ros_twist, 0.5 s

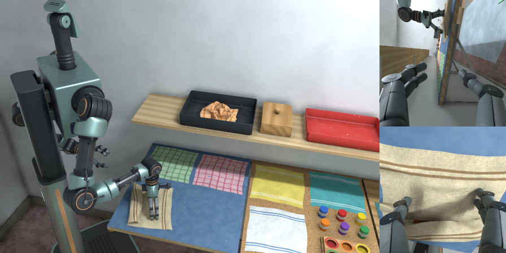R 249 -296 795, 0 0 -100, -39 -92 0, 125, tips 0 -72 146, 12 70 146, -12 70 146. L 167 104 812, 57 -82 -8, -14 0 -99, 61, tips 0 40 146, 12 -39 147, -12 -39 147. Base. Camera -193 -1288 1975, 44 70 -56, 85 -52 2

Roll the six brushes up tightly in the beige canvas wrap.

right_twist: {linear: {x: 0.007, y: -0.003, z: 0.000}, angular: {x: 0.00, y: 0.01, z: 0.69}}
right_gripper: {position: 0.124}
right_thumb: {thumb_x: 0.000, thumb_y: 0.000, thumb_z: 0.000}
right_index: {index_x: 0.000, index_y: 0.002, index_z: 0.000}
right_middle: {middle_x: 0.000, middle_y: 0.002, middle_z: 0.002}
left_twist: {linear: {x: 0.000, y: 0.000, z: 0.000}, angular: {x: 0.00, y: 0.00, z: 0.00}}
left_gripper: {position: 0.062}
left_thumb: {thumb_x: 0.000, thumb_y: 0.000, thumb_z: 0.000}
left_index: {index_x: 0.000, index_y: 0.000, index_z: 0.000}
left_middle: {middle_x: 0.000, middle_y: 0.000, middle_z: 0.000}
cmd_vel: {linear: {x: 0.000, y: 0.000}, angular: {z: 0.000}}
